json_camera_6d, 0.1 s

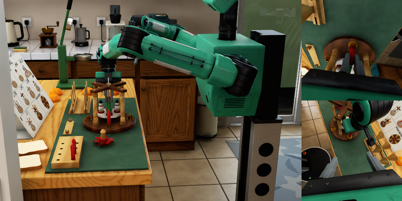R -116 -195 1913, -28 90 -32, -96 -28 6, 80. L -184 -5 1789, 3 100 -3, 100 -2 10, 13. Base. Camera 632, 1 -95 -30
{"right": {"position": [-0.116, -0.195, 1.913], "rotation": [0.036, -0.328, -0.944, -0.958, -0.280, 0.061], "gripper": 0.080}, "left": {"position": [-0.184, -0.005, 1.789], "rotation": [-0.094, 0.033, 0.995, 0.995, -0.023, 0.095], "gripper": 0.013}, "base": [0.000, 0.000, 0.000]}

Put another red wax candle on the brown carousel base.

{"right": {"position": [-0.116, -0.194, 1.913], "rotation": [0.036, -0.327, -0.944, -0.958, -0.280, 0.061], "gripper": 0.080}, "left": {"position": [-0.184, 0.000, 1.791], "rotation": [-0.094, 0.033, 0.995, 0.995, -0.023, 0.095], "gripper": 0.000}, "base": [0.000, 0.000, 0.000]}
